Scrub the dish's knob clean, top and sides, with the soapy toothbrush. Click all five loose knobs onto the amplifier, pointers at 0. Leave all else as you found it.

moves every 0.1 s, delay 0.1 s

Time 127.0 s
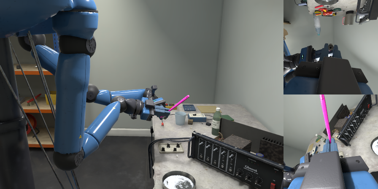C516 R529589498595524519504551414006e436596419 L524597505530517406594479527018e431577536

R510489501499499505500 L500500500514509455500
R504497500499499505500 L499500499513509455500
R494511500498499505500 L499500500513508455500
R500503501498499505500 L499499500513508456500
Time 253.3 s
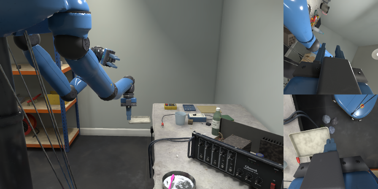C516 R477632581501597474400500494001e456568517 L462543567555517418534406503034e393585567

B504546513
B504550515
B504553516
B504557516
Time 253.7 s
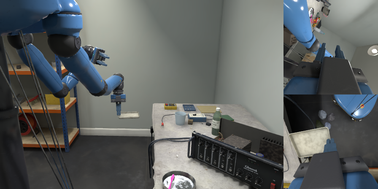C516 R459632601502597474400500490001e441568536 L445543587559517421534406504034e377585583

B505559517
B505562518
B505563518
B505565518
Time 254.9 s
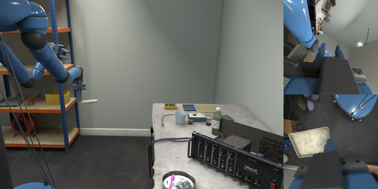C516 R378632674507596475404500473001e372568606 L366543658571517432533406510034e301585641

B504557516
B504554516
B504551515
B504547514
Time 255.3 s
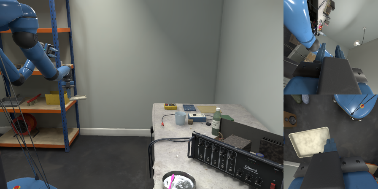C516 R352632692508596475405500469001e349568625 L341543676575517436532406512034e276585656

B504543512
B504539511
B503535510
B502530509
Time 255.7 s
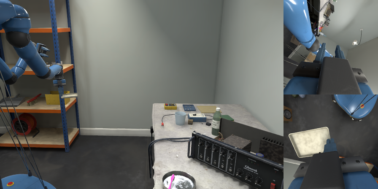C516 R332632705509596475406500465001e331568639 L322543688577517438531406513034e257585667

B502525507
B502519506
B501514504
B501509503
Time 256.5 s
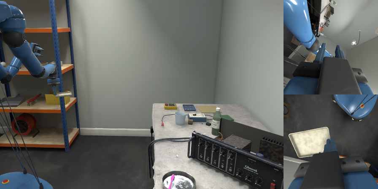C516 R319632713510596476407500463001e318568648 L309543696578517440531406514034e242585674

hold
hold
hold
hold
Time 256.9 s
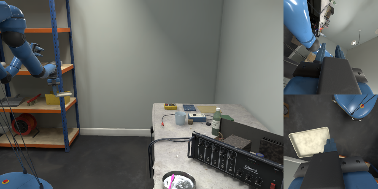C516 R319632713510597476407500463001e318568648 L309543696578517440531406514034e243585674

hold
hold
hold
B501500500
B502500499
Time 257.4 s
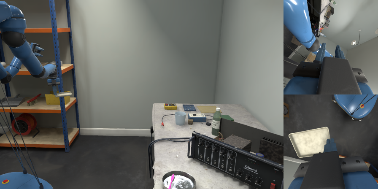C516 R319632713510597476407500463001e318568648 L309543696578517440531406514034e243585674

B503500499
B504501498
B505501498
B506501498
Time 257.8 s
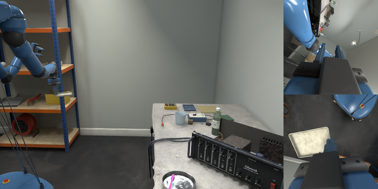C516 R320632714510597476407500463001e318568649 L310543697578517440531406514034e243585675

B507500498
B508501497
B508501496
B509501496
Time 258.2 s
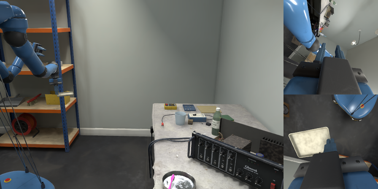C516 R321632716510597476407500464001e320568651 L312543699578517440531406513034e245585678

B510501496
B511501496
B512501495
B513501495
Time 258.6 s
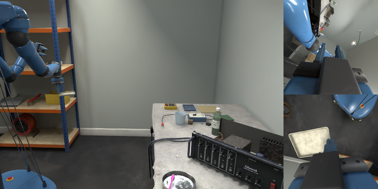C516 R325632719509597476406500465001e322568655 L315543702577517439532406513034e248585683

B514501495
B514501494
B515502494
B516502494
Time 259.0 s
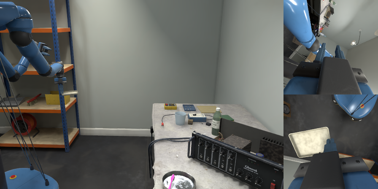C516 R330632724509597475406500467001e326568659 L319543708576517437532406513034e252585689

B517502494
B518502493
B518502492
B519501492
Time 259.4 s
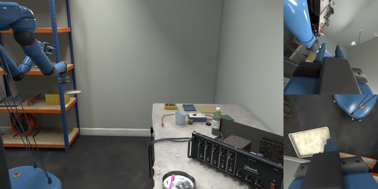C516 R335632730508597475405500468001e330568665 L324543713575517436532406512034e256585696

B520501492
B521502492
B521503492
B522502491
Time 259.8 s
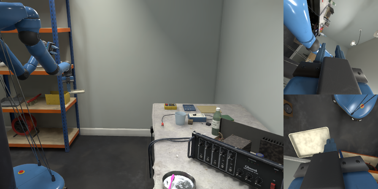C516 R342632736508597475404500471001e336568672 L331543720573517434532406511034e263585704

B523502491
B524502491
B524503490
B525502490
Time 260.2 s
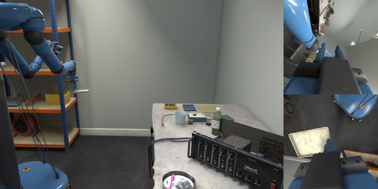C516 R350632744507597475404500473001e342568679 L338543728571517432533406510034e270585714

B526502490
B527503490
B527503489
B527503489
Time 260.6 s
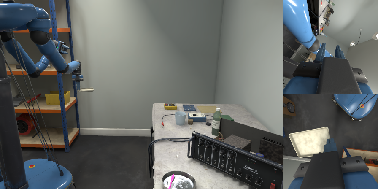C516 R359632752506597475403500477001e349568687 L347543736569517430533406509034e278585724

B528502489
B529503489
B530503488
B530503488
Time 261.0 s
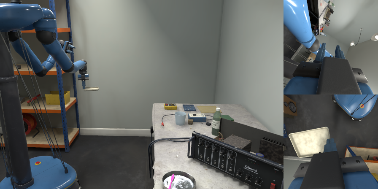C516 R370632760505597474402500480001e357568696 L357543745566517427533406508034e288585735

B530502488
B531503488
B532503487
B532503487
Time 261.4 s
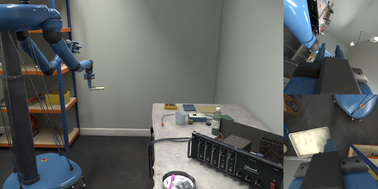C516 R381632769504597474401500484001e366568705 L368543754564517425533406507034e298585747

B532503487
B533503487
B534503487
B534503487
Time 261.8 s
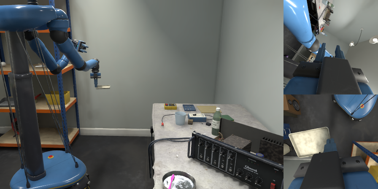C516 R392632776503597474401500487001e376568714 L379543762561517423534406506034e310585759

B534503487
B534503486
B535503486
B535504486
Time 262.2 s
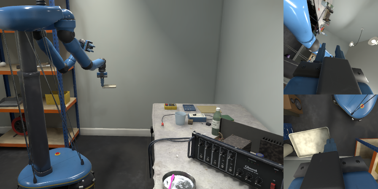C516 R408632786502597474400500492001e388568724 L394543772557517420534406504034e323585771

B536504486
B536503486
B536503486
B536503486
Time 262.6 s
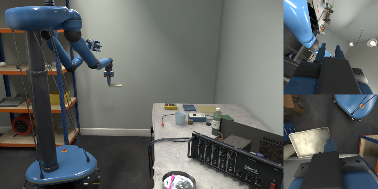C516 R423632794501597474400500496001e400568733 L408543781554517417534406502034e338585783

B536503485
B537503485
B537504486
B537504486
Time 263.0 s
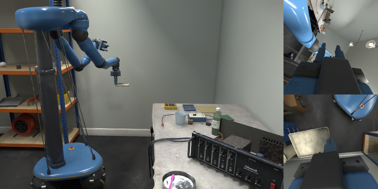C516 R438632802500597474400500501001e412568742 L423543789550517415534406501034e353585795

B537504485
B537503485
B538503485
B538503485
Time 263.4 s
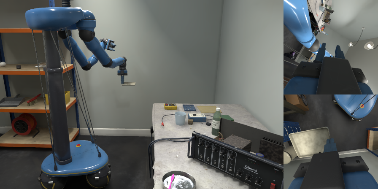C516 R454632809499597474400500505001e426568750 L438543798546517413534406499034e368585806

B538504485
B537504485
B537503485
B537503486
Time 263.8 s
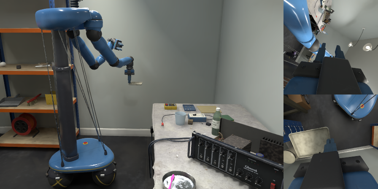C516 R471632816497597474400500510001e439568758 L454543805542517411534406498034e385585817

B538503486
B538504485
B538504485
B537503485
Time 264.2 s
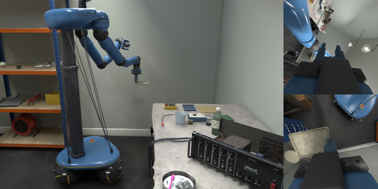C516 R487632821496597474401500514001e454568766 L470543811538517409534406496034e402585826

B537503485
B537503485
B537504486
B537503486
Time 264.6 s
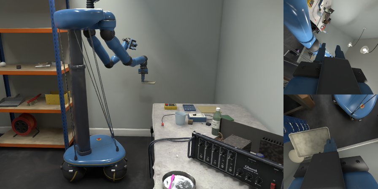C516 R504632826495597474402500519001e468568772 L487543817533517407534406495034e419585835

B536503485
B536503485
B536504486
B536504486
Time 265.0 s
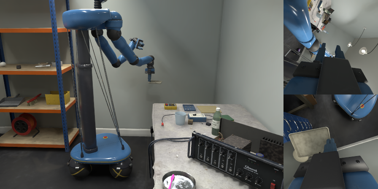C516 R521632830494597475403500523001e483568778 L504543822529517406533406493034e437585843

B536503486
B535503486
B535503487
B534503486
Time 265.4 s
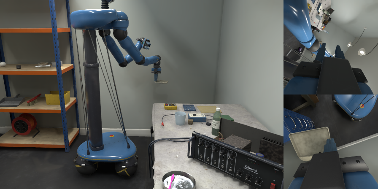C516 R538632834493597475404500528001e497568783 L520543826525517405533406492034e454585850

B534503486
B534503487
B534503487
B533503487
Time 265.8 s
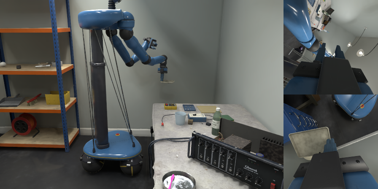C516 R554632836492597475405500532001e511568787 L535543829521517404533406490034e471585856

B532503487
B532503488
B531503488
B531503488
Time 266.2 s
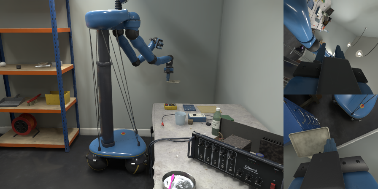C516 R567632838491597475406500535001e524568790 L549543831518517403532406489034e487585861

B530503488
B530503488
B529503488
B529503488
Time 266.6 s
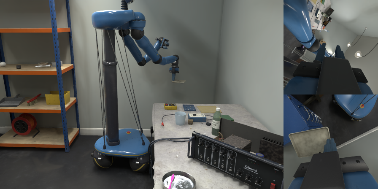C516 R584632839490597476408500539001e537568793 L565543833514517402532406488034e502585865

B528503489
B528502489
B527502489
B526503490
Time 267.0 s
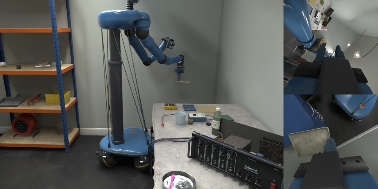C516 R597632839489597476409500542001e549568795 L578543835510517402531406487034e516585868

B526503490
B525502490
B524502490
B524502491
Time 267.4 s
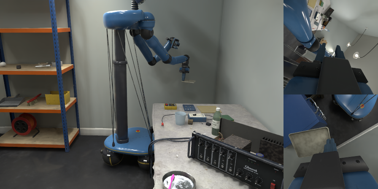C516 R609632839488597477411500545001e560568797 L590543835507517402531406486034e530585871

B523502491
B522502491
B521503491
B521503492
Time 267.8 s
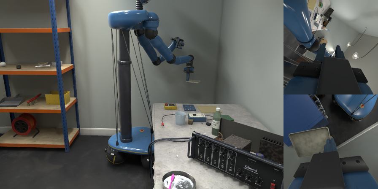C516 R620632839487597477412500547001e569568798 L601543835504517402531406485034e541585873

B520502493
B519501493
B518501493
B518502493
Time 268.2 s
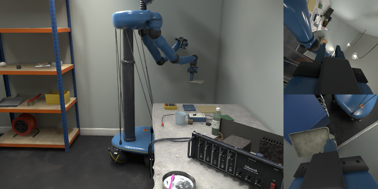C516 R629632839487596477413500549001e578568799 L609543836502517402530406484034e552585874

B517502493
B516502493
B515502494
B514501495
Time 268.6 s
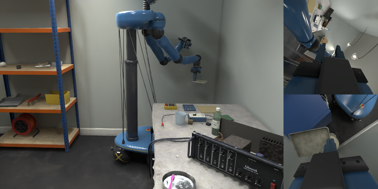C516 R638632838486597478414500551001e585568799 L618543835500517402530406483034e561585875

B514501495
B513501495
B512501495
B511501495
